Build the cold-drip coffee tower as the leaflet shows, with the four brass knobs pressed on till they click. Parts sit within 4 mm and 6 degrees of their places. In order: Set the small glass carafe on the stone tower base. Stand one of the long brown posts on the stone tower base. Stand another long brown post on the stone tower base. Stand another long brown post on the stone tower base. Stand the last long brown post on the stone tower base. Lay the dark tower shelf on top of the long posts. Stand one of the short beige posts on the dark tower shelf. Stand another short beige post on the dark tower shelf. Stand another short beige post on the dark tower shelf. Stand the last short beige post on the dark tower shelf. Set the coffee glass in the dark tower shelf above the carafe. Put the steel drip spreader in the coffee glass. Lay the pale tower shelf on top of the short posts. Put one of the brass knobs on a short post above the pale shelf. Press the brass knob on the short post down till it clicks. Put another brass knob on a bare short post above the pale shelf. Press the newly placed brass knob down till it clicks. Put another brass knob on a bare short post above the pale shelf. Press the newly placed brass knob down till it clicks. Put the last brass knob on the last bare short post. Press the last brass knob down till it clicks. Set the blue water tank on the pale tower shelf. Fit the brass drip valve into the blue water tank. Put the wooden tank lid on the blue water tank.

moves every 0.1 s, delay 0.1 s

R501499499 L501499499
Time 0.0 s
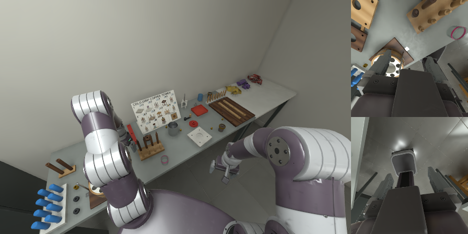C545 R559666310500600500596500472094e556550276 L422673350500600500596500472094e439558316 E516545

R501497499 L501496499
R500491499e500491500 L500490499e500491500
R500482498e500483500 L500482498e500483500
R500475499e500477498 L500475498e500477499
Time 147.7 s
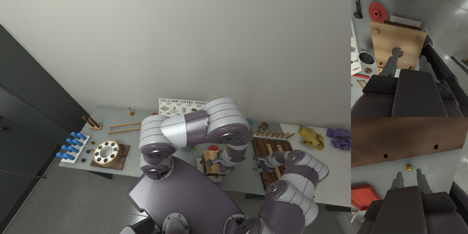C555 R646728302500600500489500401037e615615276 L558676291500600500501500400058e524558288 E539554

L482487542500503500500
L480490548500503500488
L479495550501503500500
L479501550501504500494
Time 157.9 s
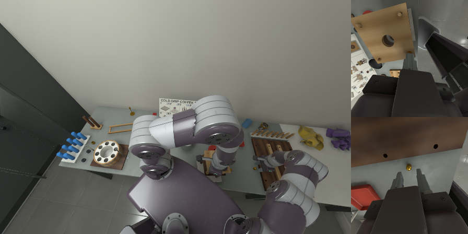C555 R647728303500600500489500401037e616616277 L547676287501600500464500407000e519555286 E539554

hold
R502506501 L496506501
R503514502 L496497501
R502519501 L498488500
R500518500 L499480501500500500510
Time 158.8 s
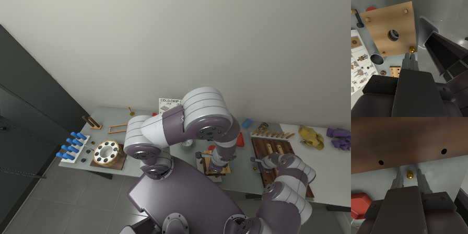C555 R648738303500600500489500401033e614627275 L545669290500600500469500405002e513550287 E539554

R499488500500498500500 L486505536500481500500
R498475500500497500500 L486507537501480500505
R493465499500495500500 L485509537501480500500
R485463497500493500500 L484511536501480500505
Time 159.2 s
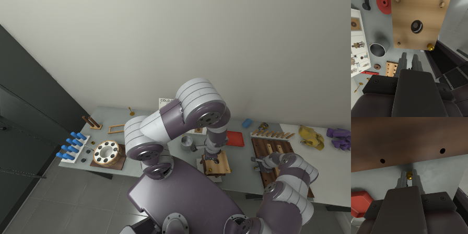C555 R647734303500600500491500400016e615622275 L540670304500600499495499400017e511551294 E539554

R474460495500491500500 L484512536501480501500
R466457494500489500500 L485513536501480501504
R461455494499488501500 L486514536501480500500
R459456493499488501500 L486515535501480500505
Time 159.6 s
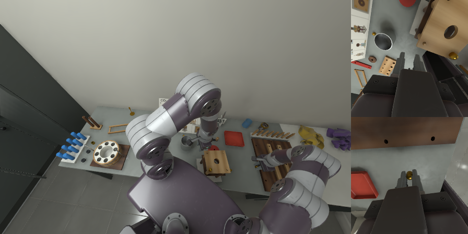C555 R638718301501600501503501400016e613601278 L534675318500600499524499403026e512554304 E539554

R458457492499488501500 L485516534501480500500
R457457492499487501500 L486517534501480500505
R457458492499487501500 L487518534501480500500
R456459491499488501500 L487518533501480501500
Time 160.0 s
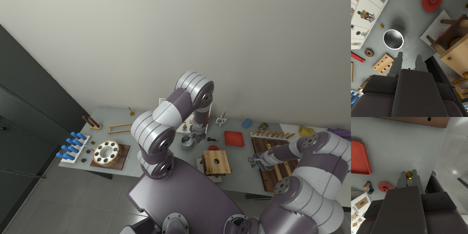C555 R621701298501600500520500402016e603580278 L529682333500600498550498414036e511560315 E539554

R456460492500488501500 L487519532502480501500
R455461491500488501500 L487520532502480500500
R454462491499488501500 L487521531501480500500
R453463491499488501500 L488522531501480500503
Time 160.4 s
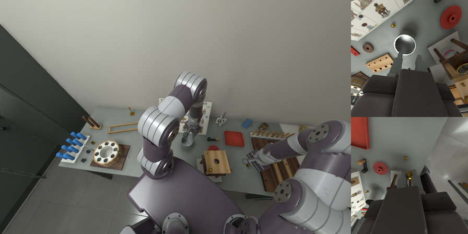C555 R604684294501600501537500407016e590562275 L524690346500600499573499432036e510568326 E539554

R452465491499488501500 L488524530501480500500
R451469491500488501500 L489526528501480500500
R452477491500489501500 L490527526501480500500
R457486491500490501500 L491529524501480500500
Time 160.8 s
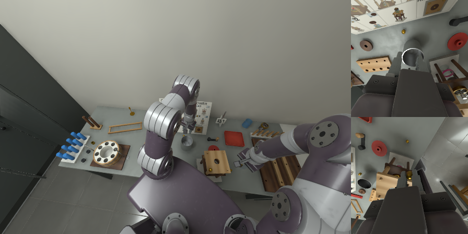C555 R584670290501600500552500415016e574549269 L520700359500600499589499455039e508578337 E539554

R469498493499492501500 L493529519501481500500
R481507495499495501500 L495528514501484501500
R491507497500497501500 L498523508501487501500
R497503498 L499517503501491500500
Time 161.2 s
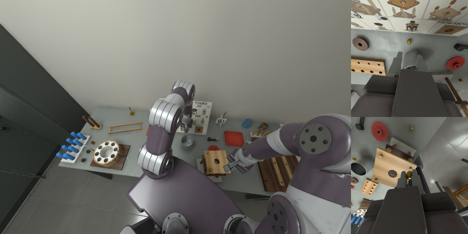C555 R571669288501600500561499421016e566546268 L517712367500600499598500480039e507590344 E539554

L499508500
hold
hold
hold
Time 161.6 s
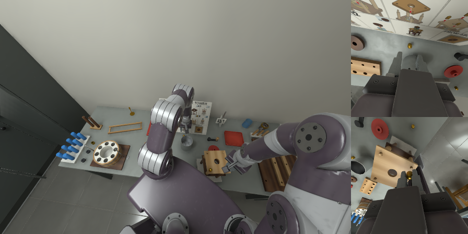C555 R570670288500600500562500422016e565547268 L516717368500600499599500488039e506595345 E539554

hold
hold
hold
L501499498
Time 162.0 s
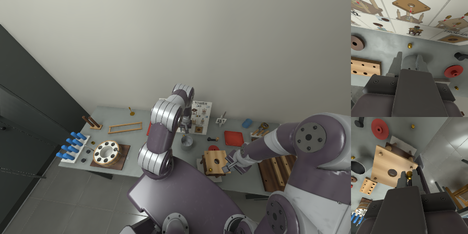C555 R570670288500600500562500422016e566547268 L516717368500600499599500488039e506595345 E539554

L501499498500499500500
hold
hold
R501504497
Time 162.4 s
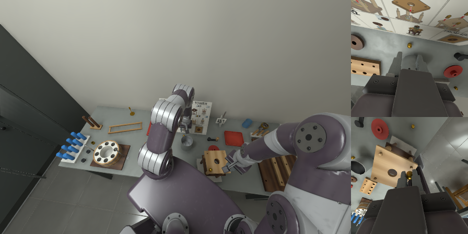C555 R570670288500600500562500422016e566547268 L516717368500600499599500489039e507595345 E539554

R501508496
R502509496
R502507496
R501507497
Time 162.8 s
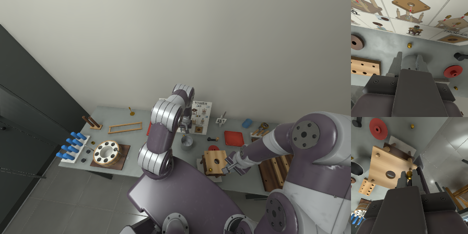C555 R571673287500600500562500422016e567548270 L516717368500600499599500489039e507595345 E539554

R500507498
R500507499
R500507499
R500508499
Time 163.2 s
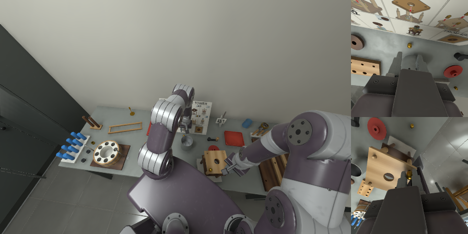C555 R571676287500600500562500422016e568551273 L516717368500600499599500489039e507595345 E539554

R499507498e501507504
R499504498e500505501
R500501498e501502500
Re501502501
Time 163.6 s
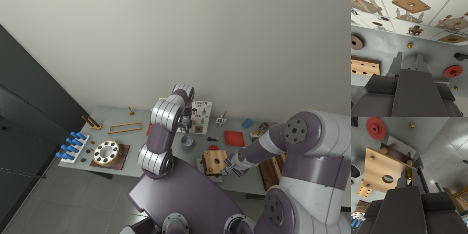C555 R571677287500600500562500422016e568552275 L516716368500600499599500489039e507594345 E539554

hold
R500501499500500500511 L501499499
hold
hold
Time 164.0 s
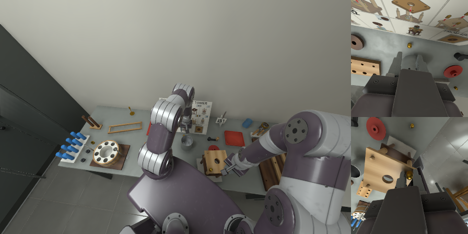C555 R571677287500600500562500422028e568552274 L517716368500600499599500489039e507594345 E539554

hold
R499498498
R500492499
R500486499
R501485499
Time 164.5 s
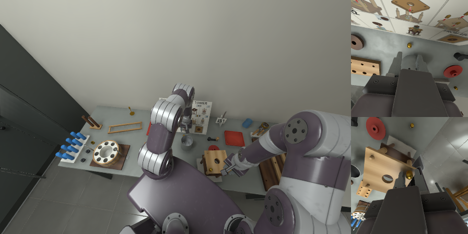C555 R571677286500600500562500422027e568552274 L517716368500600499599500489039e507594345 E539554

R500488499
R500493499
hold
hold
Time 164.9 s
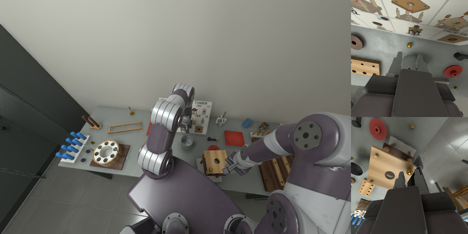C555 R571672287500600500562500422027e567548270 L517716368500600499599500489039e507594345 E539554

R500499499500500501472
hold
R500500498500500500500
R500500498
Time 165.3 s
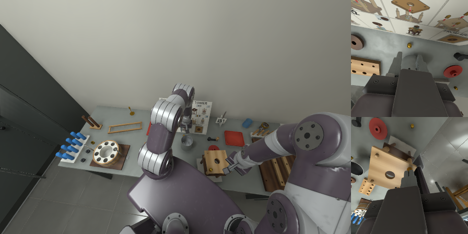C555 R571672287499600500562501422000e567548269 L517716368500600499599500489039e507594345 E539554

R500500499
R500503499
R500508499
R500509498
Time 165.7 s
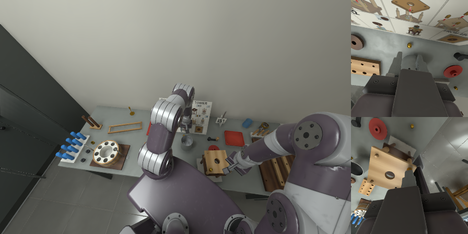C555 R571672287500600500562500422000e567549270 L517716368500600499599500489039e507594345 E539554

R500509498
R500512498
R500514498
hold
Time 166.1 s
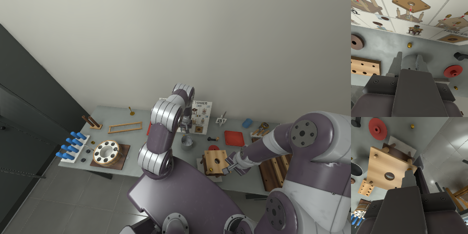C555 R572674287500600501562501422000e568550272 L517716368500600499599500489039e508594346 E539554

hold
R502500500500500500510
R502500500500500500505
R501501500
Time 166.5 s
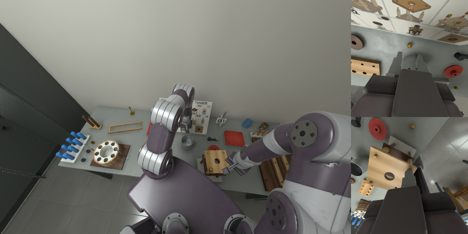C555 R572673287500600501562500422001e568549272 L517716368500600499599500489039e507594346 E539554

hold
hold
R498500497 L499510498
R498498497 L500522498
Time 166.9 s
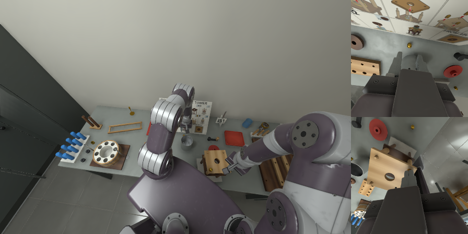C555 R572673287500600501562501422000e568549271 L517716368500600499599500489039e507594345 E539554

R498490498 L500531498501500500500
R500481498500500500508 L500533499
R508478492 L499532498
R519481485500500500510 L499530497
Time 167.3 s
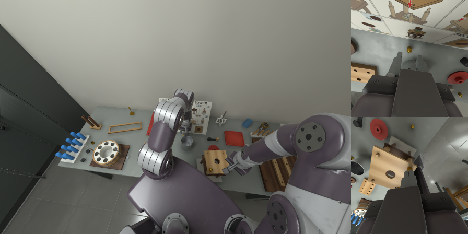C555 R571670286500600501562500422006e566546267 L517727368500600500599500489039e508604347 E539554

R531484477500501500500 L500524498
R541487471500501500512 L501518499501500500461
R546490466499501500500 L500509499
R548493464499501500510 L500501499
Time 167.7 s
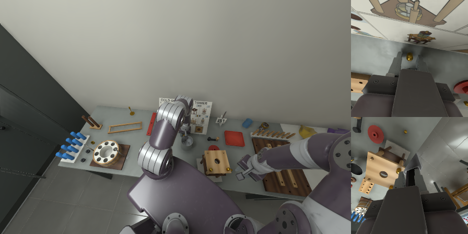C555 R582663279500600502562501421028e572541256 L517738368500600500599500489038e508615348 E539554

R549496464 L500487499
R548499464499501499500 L500473499
R545503466 L500459498
R540505469499501499500 L501451497
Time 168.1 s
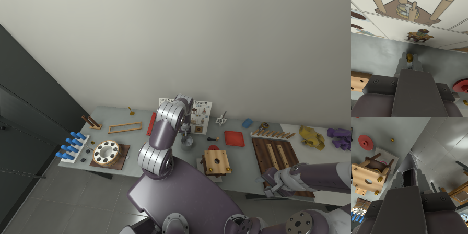C555 R602661265499600501561502421038e582541247 L516734367500600501599500489017e508611347 E539554

R531506476 L503445494499501500500
R521504483499501498500 L505444490
R511497491 L507445485499502500500
R504490496 L509447481499502500500
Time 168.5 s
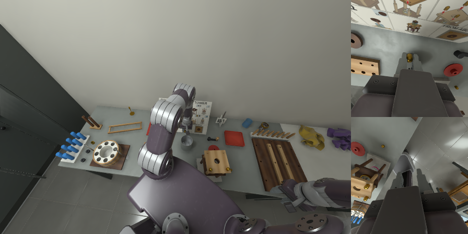C555 R615663256499600501560501420038e590543242 L517713365500600501599500488017e507590343 E539554

R500487499 L511449476499503500500
R499489499 L513451472499504500500
R499494499 L516454468499504501500
L518456465499504501500
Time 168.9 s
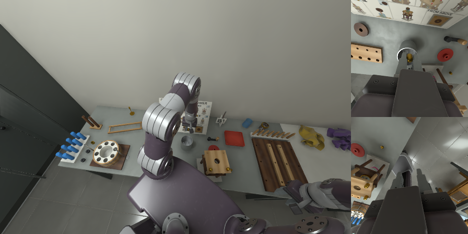C555 R616659255500600500560500420038e588541241 L522692356500600501599500484017e508571332 E539554

L520460462499505500500
L521463460499506499500
L521468457499506500500
L522472454499505500500
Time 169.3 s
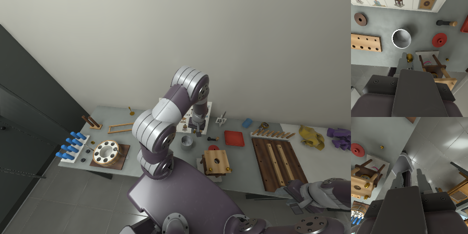C555 R616659255500600500560500420038e587541241 L530675342500600501597500477017e508556316 E539554

L524477452499506500500
L525483451498506500500
L523492453498506500500
L520501458499505499500
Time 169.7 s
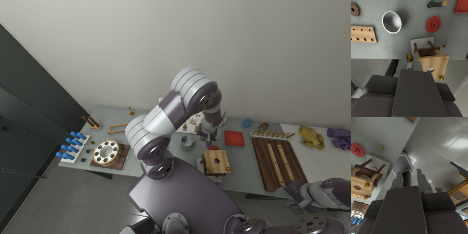C555 R616659255500600500560500420038e587541241 L540666323499600502595501469017e509550302 E539554

R499499500 L514509471499504499500
L508512483
L503509493
hold
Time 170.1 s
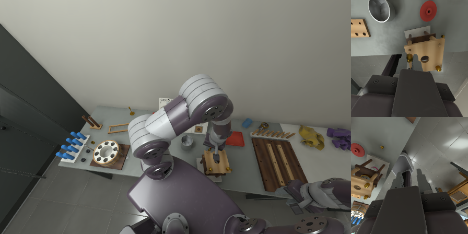C555 R616659255500600500560500420038e587541241 L546668311499600501593501464017e514551297 E539554

L499500499
hold
L499499499500501500500
hold
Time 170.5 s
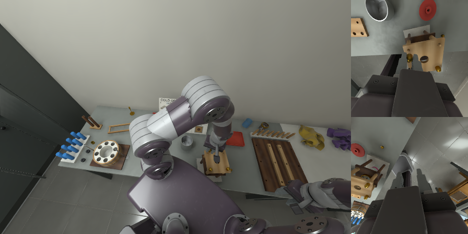C555 R616659255500600500560500420038e587541241 L547669310500600500593500464017e515552297 E539554

hold
R498499501
hold
hold
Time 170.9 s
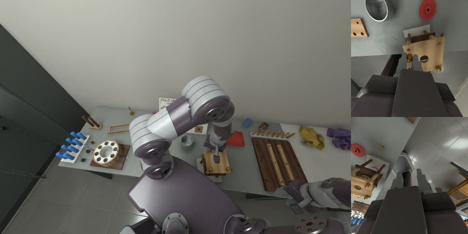C555 R616659255500600500560500420038e587541241 L547669310500600500593500463017e515552297 E539554

hold
L497505500
L496510501
L497511501
L498509501
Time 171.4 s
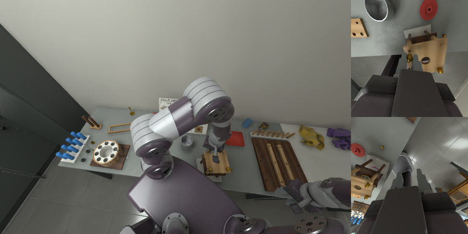C555 R616659255500600500560500420038e587541241 L546672310499600500593501463017e516553298 E539554

L498507500
L498507500
L499506499
L499506500
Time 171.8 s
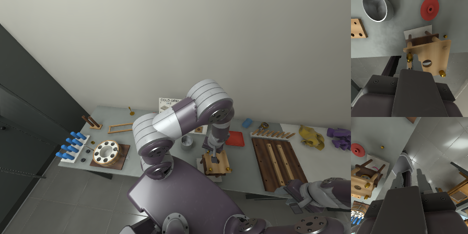C555 R616659255500600500560500420038e587541241 L546676310499600500593501463017e518555299 E539554

L499507500
L498508500
L498505499
hold
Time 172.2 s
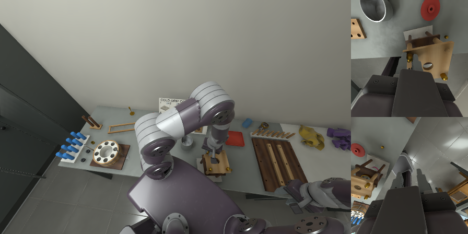C555 R616659255500600500560500420038e587541241 L546678310500600500593500463017e520557300 E539554

hold
hold
L499502500500500500511
hold
